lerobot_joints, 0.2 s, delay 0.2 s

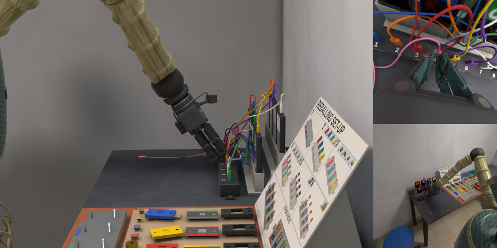R joints 138 36 16 120 -121 -39 107, 748 -339 55, 53 -16 -83, -28 -96 1, 15. Torso joints 563. Base. Camera 284 -1889 521, 23 94 -23, 97 -24 -3
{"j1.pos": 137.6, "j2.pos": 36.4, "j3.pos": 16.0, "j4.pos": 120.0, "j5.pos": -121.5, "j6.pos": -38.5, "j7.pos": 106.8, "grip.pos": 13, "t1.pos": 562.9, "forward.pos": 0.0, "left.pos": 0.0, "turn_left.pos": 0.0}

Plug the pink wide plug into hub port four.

{"j1.pos": 137.5, "j2.pos": 36.5, "j3.pos": 16.0, "j4.pos": 120.0, "j5.pos": -121.6, "j6.pos": -38.5, "j7.pos": 106.8, "grip.pos": 0, "t1.pos": 563.1, "forward.pos": 0.0, "left.pos": 0.0, "turn_left.pos": 0.0}
